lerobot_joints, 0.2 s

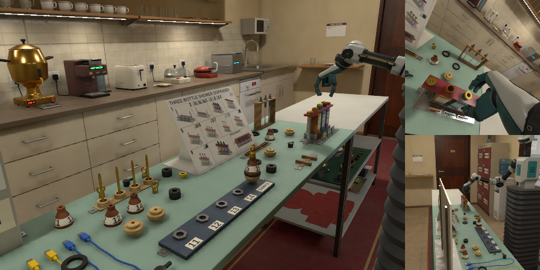R joints 14 43 92 36 -70 11, 503 -487 216, 0 0 -100, 99 -16 0, 40, tips 15 19 124, 24 74 125, 6 74 125, -10 40 66, -21 39 59. Torso joints 459. Base. Camera 59 958 459, 61 -74 -29, -77 -63 -3
{"j1.pos": 14.3, "j2.pos": 42.9, "j3.pos": 92.3, "j4.pos": 36.1, "j5.pos": -69.5, "j6.pos": 11.1, "grip.pos": 42, "thumb_x.pos": 15.1, "thumb_y.pos": 19.0, "thumb_z.pos": 124.5, "index_x.pos": 23.6, "index_y.pos": 74.4, "index_z.pos": 125.3, "middle_x.pos": 6.2, "middle_y.pos": 74.4, "middle_z.pos": 125.4, "ring_x.pos": -9.9, "ring_y.pos": 40.4, "ring_z.pos": 66.1, "little_x.pos": -21.0, "little_y.pos": 39.1, "little_z.pos": 59.1, "t1.pos": 459.1, "forward.pos": 0.0, "left.pos": 0.0, "turn_left.pos": 0.0}

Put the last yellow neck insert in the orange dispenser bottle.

{"j1.pos": 14.4, "j2.pos": 42.8, "j3.pos": 92.1, "j4.pos": 36.1, "j5.pos": -69.6, "j6.pos": 11.0, "grip.pos": 43, "thumb_x.pos": 15.0, "thumb_y.pos": 18.6, "thumb_z.pos": 124.5, "index_x.pos": 24.1, "index_y.pos": 74.6, "index_z.pos": 125.9, "middle_x.pos": 6.2, "middle_y.pos": 75.0, "middle_z.pos": 125.4, "ring_x.pos": -9.9, "ring_y.pos": 40.3, "ring_z.pos": 66.2, "little_x.pos": -20.7, "little_y.pos": 39.1, "little_z.pos": 59.1, "t1.pos": 459.1, "forward.pos": 0.5, "left.pos": -0.5, "turn_left.pos": 0.8}
